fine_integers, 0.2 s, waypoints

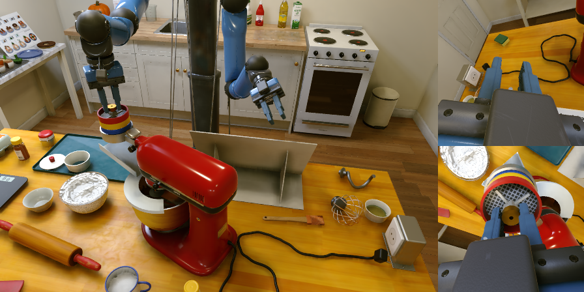R 703 40 399, 0 0 -100, -74 68 0, 25. L 533 494 360, 80 49 -34, 26 -80 -54, 27. Base. Camera 1335 587 837, -76 -26 -60, -33 94 1
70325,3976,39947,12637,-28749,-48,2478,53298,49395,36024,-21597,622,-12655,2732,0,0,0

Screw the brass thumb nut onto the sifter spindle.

70339,3792,39906,12638,-28752,-51,3978,53312,49338,36044,-21608,623,-12645,2732,-1,12,2
